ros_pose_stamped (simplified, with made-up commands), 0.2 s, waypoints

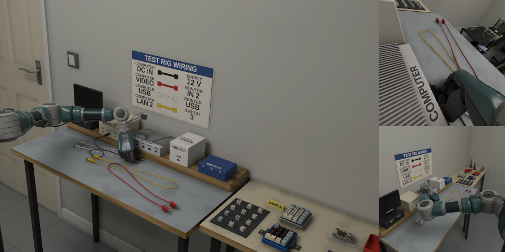R 43 -700 -2, 1 -34 -94, -82 54 -20, 0, tips 17 36 106, 18 58 107, 6 43 74, -10 40 66, -22 39 60. Base. Camera -1449 114 903, 74 -55 -39, -58 -81 5
pose: {position: {x: 0.0427, y: -0.6996, z: -0.0015}, orientation: {x: 0.452, y: -0.875, z: 0.153, w: 0.076}}
gripper: {position: 0.0000}
thumb: {thumb_x: 0.0175, thumb_y: 0.0362, thumb_z: 0.1064}
index: {index_x: 0.0185, index_y: 0.0577, index_z: 0.1072}
middle: {middle_x: 0.0065, middle_y: 0.0433, middle_z: 0.0739}
ring: {ring_x: -0.0098, ring_y: 0.0401, ring_z: 0.0659}
little: {little_x: -0.0216, little_y: 0.0393, little_z: 0.0595}
base: {forward: 0.0000, left: 0.0000, turn_left: 0.000}

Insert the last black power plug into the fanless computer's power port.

pose: {position: {x: 0.0451, y: -0.7005, z: -0.0052}, orientation: {x: 0.453, y: -0.875, z: 0.157, w: 0.070}}
thumb: {thumb_x: 0.0174, thumb_y: 0.0386, thumb_z: 0.1063}
index: {index_x: 0.0184, index_y: 0.0537, index_z: 0.1082}
middle: {middle_x: 0.0066, middle_y: 0.0434, middle_z: 0.0733}
ring: {ring_x: -0.0097, ring_y: 0.0403, ring_z: 0.0655}
little: {little_x: -0.0209, little_y: 0.0395, little_z: 0.0588}
base: {forward: 0.0001, left: 0.0000, turn_left: 0.001}
